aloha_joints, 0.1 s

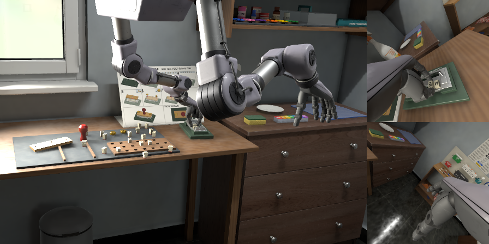R joints -19 28 129 16 -71 18, 385 -348 1072, 0 0 -100, 100 0 0, 96, tips 15 -12 123, 26 105 124, 5 106 125, -16 106 122, -40 102 103. L joints 9 10 66 23 -36 -19, 520 334 851, 6 -3 -100, -99 12 -6, 5, tips 15 -32 124, 22 -60 125, 5 -45 63, -12 -43 55, -28 -40 51. Torso joints 668. Base. Camera -688 -1052 1413, 61 74 -29, 78 -62 6
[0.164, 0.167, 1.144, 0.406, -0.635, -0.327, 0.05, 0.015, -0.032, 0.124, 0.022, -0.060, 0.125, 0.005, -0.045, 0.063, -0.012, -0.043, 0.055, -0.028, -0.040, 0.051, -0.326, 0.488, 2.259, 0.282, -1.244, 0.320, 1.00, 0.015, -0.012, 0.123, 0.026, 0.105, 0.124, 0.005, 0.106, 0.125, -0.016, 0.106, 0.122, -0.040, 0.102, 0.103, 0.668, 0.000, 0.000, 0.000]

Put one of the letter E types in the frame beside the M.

[0.196, 0.146, 1.115, 0.325, -0.686, -0.289, 0.00, 0.017, -0.043, 0.121, 0.021, -0.050, 0.122, 0.005, -0.045, 0.063, -0.012, -0.043, 0.055, -0.028, -0.041, 0.051, -0.326, 0.489, 2.259, 0.284, -1.244, 0.320, 1.00, 0.015, -0.012, 0.123, 0.026, 0.105, 0.124, 0.005, 0.106, 0.125, -0.016, 0.106, 0.122, -0.040, 0.102, 0.103, 0.668, 0.000, 0.000, 0.000]
